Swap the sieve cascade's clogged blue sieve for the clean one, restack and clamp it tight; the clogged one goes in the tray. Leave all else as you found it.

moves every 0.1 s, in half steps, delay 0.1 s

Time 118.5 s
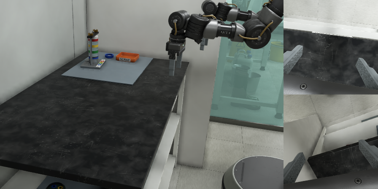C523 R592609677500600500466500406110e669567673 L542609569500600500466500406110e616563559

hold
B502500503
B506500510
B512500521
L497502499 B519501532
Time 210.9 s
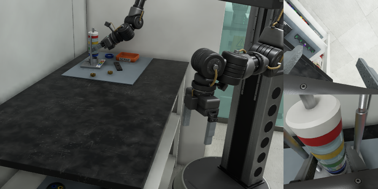C523 R436618675414550510512500599053e509525698 L544617453494600493533496406110e606572502

L404468531478558516500
L395464543476564516500
L389462556474570516500e479484495
L386460573472580517500e475484498
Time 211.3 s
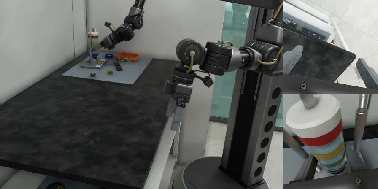C523 R436618675414550510512500599053e509525698 L526611459481597484498483401110e603570500

L387462591470586517500e475482496
L396464608470592515500
L405470626468598515500
L421480638468600513500
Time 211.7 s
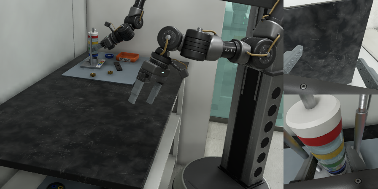C523 R436618675414550510512500599053e509525698 L500603481457589484440458432110e596565499

L435486650466602514500
L451492653466604514500
L466496653468602513500e470472489
L475494650468598517500e470468487
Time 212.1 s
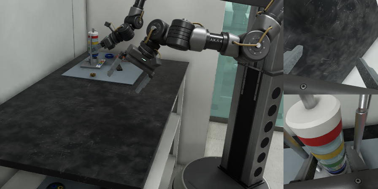C523 R436618675414550510512500599053e509525698 L488601507444583497418444491110e591561498

L482490641467592523500e472468486
L485484634468588529500e473468486
L490478627471584535500e473466484
L497476622474580539500e475464484
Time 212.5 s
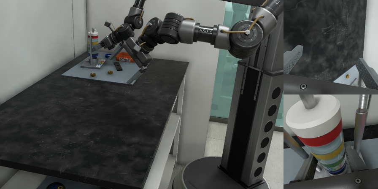C523 R436618675414550510512500599053e509525698 L483598540436574521450439561110e584553495

L510482616474578541500e477464483
L525488605476576540500e479466483
L539496595476574540500e481466483
L551504579478570540500e483466482
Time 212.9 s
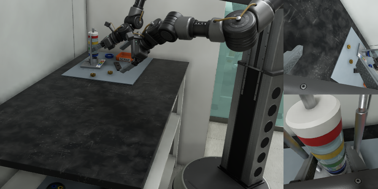C523 R436618675414550510512500599053e509525698 L485596561435563542501445584110e580547492

L561510567480568538500e485466482
L567516552483564535500e485468484
L571518541485558531500e487470484
L573520529486554528500e490472485
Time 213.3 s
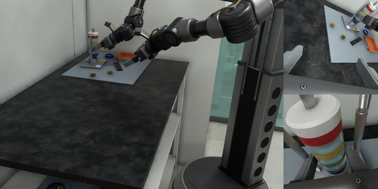C523 R436618675414550510512500599053e509525698 L497598576445555563554466577110e577540489

L572520519490550526500e492474487
L568520507492546524500e492474489
L563518500493540519500e492478489
L558516497495536517500e494480491
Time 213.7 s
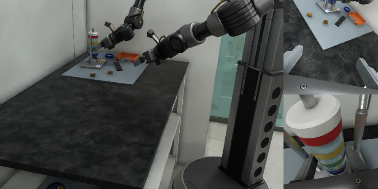C523 R436618675414550510512500599053e509525698 L513603580462551577586488550110e574533485

L550514494496530515500e495484493
L541510491498524512500e497484492
L533508493499518508500e497490494
L523506494499512504500
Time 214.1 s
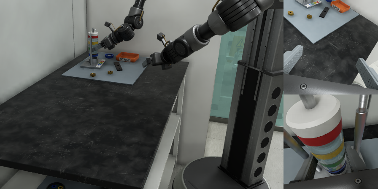C523 R436618675414550510512500599053e509525698 L522605579472550582594497534110e574531484

L514504496498506502500
hold
hold
hold
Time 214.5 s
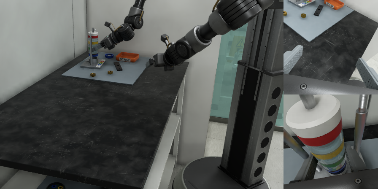C523 R436618675414550510512500599053e509525698 L525606578476550583596500528110e574530483

R514496500 L499506506500502500460
R528492498 L496514515500502500460
R542490495 L495526529500500500460
R551488492 L490536542500500500472
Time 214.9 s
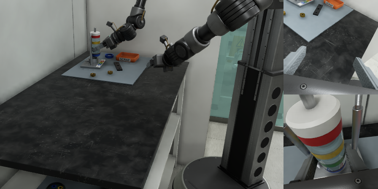C523 R440617675414550510512500599053e509525699 L525608580476550583596500527090e573531485

R562488482500492500500 L487542547
R568488471500484500500 L487540545
R568488459500474502500 L491530534
R567490447500464502500 L497520521
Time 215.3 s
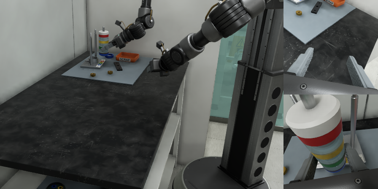C523 R453615671414551504504500600053e511524702 L522617590477550583596500527069e571538496

R559492438500456502500e518510513 L499510508
R554494435500454500500e521506519
R551494435498454500500
R550494433498452500500
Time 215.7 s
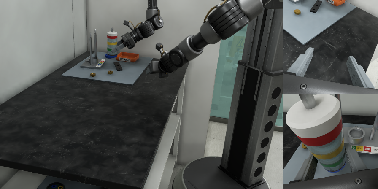C523 R466614656417550474470500595053e515526705 L522619592476550583596500527069e571541499

R550496433500452500500
R552496433500452500500
R554496435500452500500e508492511
R555496437500452500500
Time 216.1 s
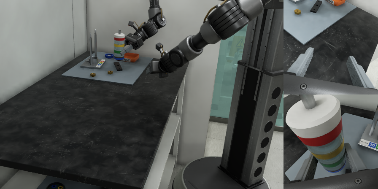C523 R477613643431550448440499580053e516524707 L522619592476550583596500527069e571541499

R557496438498454498500
R555496437498454498500
R557496438500452500500
R557496438500452500500
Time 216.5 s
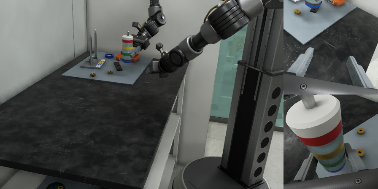C523 R489612630451550428417499556053e516522707 L522619592476550583596500527069e571541499

R557496440500452498500
R557496440500452498500
R558496442500452498500
R558496442500452498500
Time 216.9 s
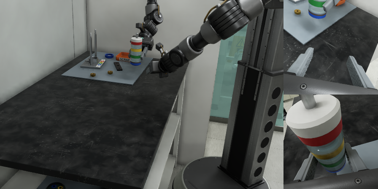C523 R499611619475550417404499529053e513521706 L522619592476550583596500527069e571541499

R558496442502452500500
R560496444502452500500
R560494446500454498500
R555496449500456498500
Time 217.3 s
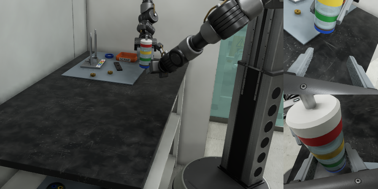C523 R513610606507550414400499491053e507521699 L522619592476550583596500527069e571541499

R542496461500464500500
R528498473500476500500
R516498487502488498500
hold
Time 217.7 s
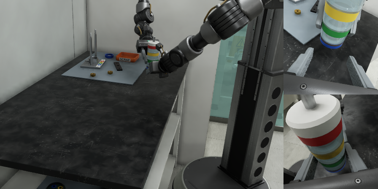C523 R519610600523550417404500473053e504521694 L522619592476550583596500527069e571541499

hold
hold
hold
L497500507
L494500515
